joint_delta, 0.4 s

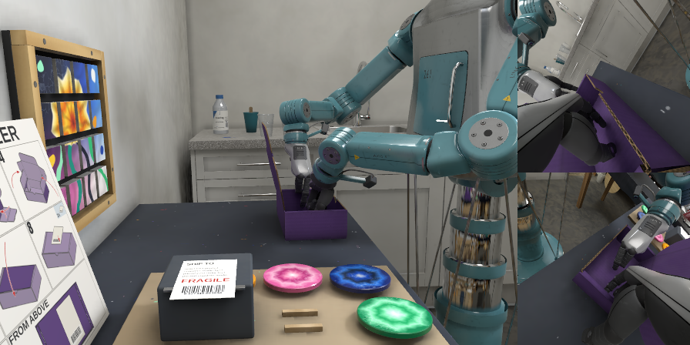R joints 42 31 -56 94 56 -79 -36, 417 -146 47, -1 -35 -94, 11 93 -35, 44, tips 15 5 124, 15 88 125, 6 40 66. L joints 34 17 -54 86 56 -56 -63, 425 -3 17, 29 -6 -95, 16 99 -2, 17, tips 12 -27 123, 14 -75 125, 6 -43 72. Torso joints 375. Base. Camera 691 958 322, -14 -97 -18, -99 15 -2

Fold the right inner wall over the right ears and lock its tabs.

R501501502500502496500501t500501500i500500501m500505514 L501499500499499499501506t503507502i501502501m500500500 T499 B500500500
